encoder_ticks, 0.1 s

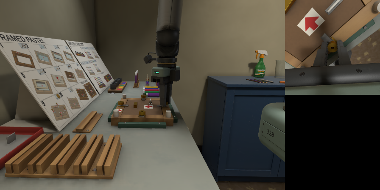R joints 7 40 -48 124 51 38 128, 326 -303 45, 0 0 -100, -62 -78 0, 18. Torso joints 513. Base. Camera 392 326 219, 2 -97 -23, -100 -2 0
2132,2507,1507,3454,2626,2484,3500,18,513,0,0,2048

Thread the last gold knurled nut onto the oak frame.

2097,2537,1460,3455,2676,2512,3626,0,515,0,0,2048
